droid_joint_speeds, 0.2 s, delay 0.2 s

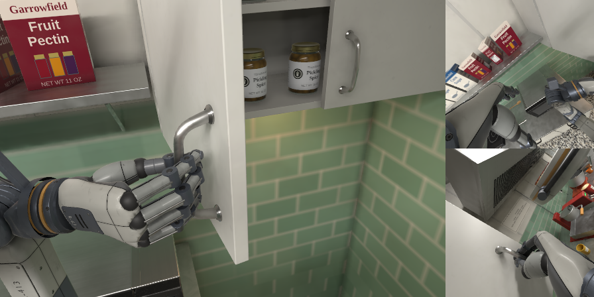R joints 49 -10 -12 126 -124 -87 98, 270 -327 1643, 31 -94 15, -95 -32 0, 0, tips 15 47 121, 21 53 125, 5 49 122, -12 45 119, -27 57 109. L joints 161 5 -80 63 -63 115 -113, 266 -31 1723, 0 0 -100, -100 0 0, 96, tips 15 12 123, 21 -106 124, 4 -106 125, -12 -107 122, -28 -104 102. Torso joints 902. Camera -24 -296 1810, 86 -20 -47, -26 -96 -6

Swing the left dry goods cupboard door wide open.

[0.05, 0.14, -0.15, -0.01, 0.02, -0.17, -0.12, 1.00, -0.007, -0.068, 0.021, 0.000, 0.049, 0.012, 0.000, 0.024, 0.006, 0.001, 0.026, 0.003, -0.002, 0.025, 0.003, 0.00, -0.01, 0.00, -0.05, -0.01, 0.01, -0.03, 0.00, 0.000, 0.000, 0.000, 0.000, 0.000, 0.000, 0.000, 0.000, 0.000, 0.000, 0.000, 0.000, 0.000, 0.000, 0.000, -0.007]
